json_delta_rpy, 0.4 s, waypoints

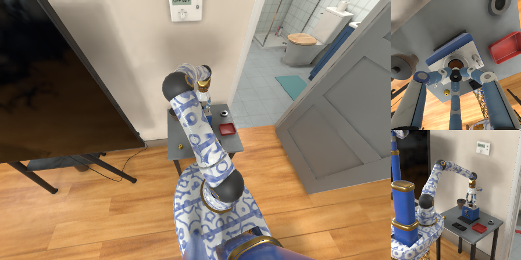R 564 -122 840, 0 0 -100, -96 -29 0, 19, tips 0 -18 146, 15 9 146, -16 8 146. Base. Camera 7 127 1477, 52 -19 -83, -34 -94 0

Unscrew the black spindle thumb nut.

{"arm": {"position": {"x": -1.0, "y": -0.3, "z": 0.6}, "rotation": {"roll": 0.2, "pitch": -0.3, "yaw": 52.4}, "grip": 0.03, "thumb": {"thumb_x": 0.0, "thumb_y": 10.1, "thumb_z": -4.1}, "index": {"index_x": -12.2, "index_y": -7.7, "index_z": -6.3}, "middle": {"middle_x": 13.1, "middle_y": -5.1, "middle_z": -6.1}}, "base": {"forward": -0.1, "left": 0.1, "turn_left": 0.0}}
